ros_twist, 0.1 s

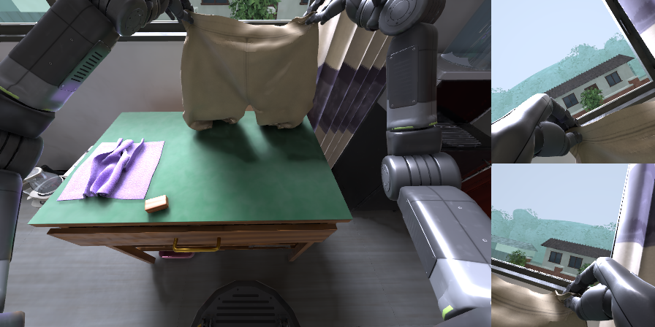R 748 -172 549, 59 56 -58, 70 0 71, 0, tips 16 44 124, 23 53 126, 8 53 126, -12 47 122, -28 49 109. L 743 149 551, 71 -24 -67, -69 -2 -73, 0, tips 17 -45 124, 22 -57 127, 4 -50 127, -13 -47 122, -27 -49 109. Base. Head 0 39. Camera 172 0 631, 65 0 -76, 0 -100 0

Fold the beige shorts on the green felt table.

right_twist: {linear: {x: -0.071, y: 0.002, z: -0.058}, angular: {x: 0.01, y: 0.15, z: 0.02}}
right_gripper: {position: 0.000}
right_thumb: {thumb_x: 0.000, thumb_y: 0.000, thumb_z: 0.000}
right_index: {index_x: 0.000, index_y: 0.000, index_z: 0.000}
right_middle: {middle_x: 0.000, middle_y: 0.000, middle_z: 0.000}
right_ring: {ring_x: 0.000, ring_y: 0.000, ring_z: 0.000}
right_little: {little_x: 0.000, little_y: 0.000, little_z: 0.000}
left_twist: {linear: {x: -0.073, y: 0.001, z: -0.058}, angular: {x: 0.00, y: 0.12, z: -0.04}}
left_gripper: {position: 0.000}
left_thumb: {thumb_x: 0.000, thumb_y: 0.000, thumb_z: 0.000}
left_index: {index_x: 0.000, index_y: 0.000, index_z: 0.000}
left_middle: {middle_x: 0.000, middle_y: 0.000, middle_z: 0.000}
left_ring: {ring_x: 0.000, ring_y: 0.000, ring_z: 0.000}
left_little: {little_x: 0.000, little_y: 0.000, little_z: 0.000}
cmd_vel: {linear: {x: 0.000, y: 0.000}, angular: {z: 0.00}}
head: {pan: 0.00, tilt: 0.00}
